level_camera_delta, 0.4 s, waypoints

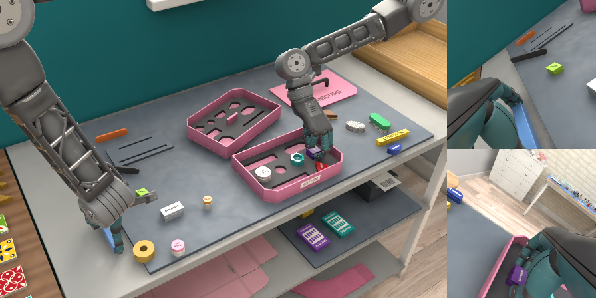R 233 759 911, 0 100 -1, 51 -1 -86, 29, tips 15 25 124, 24 69 125, 6 69 125, -10 43 55. L -242 777 654, 0 100 0, 53 0 -85, 90, tips 15 5 124, 24 -101 126, 6 -100 125, -10 -40 66. Base. Camera 1560, 0 64 77, 100 0 0

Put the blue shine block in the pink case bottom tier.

R500495500500501500501t500500500i500500500m500501500r500499503 L500497500500500500483t500484501i500508501m500507500r500500496 B500500500
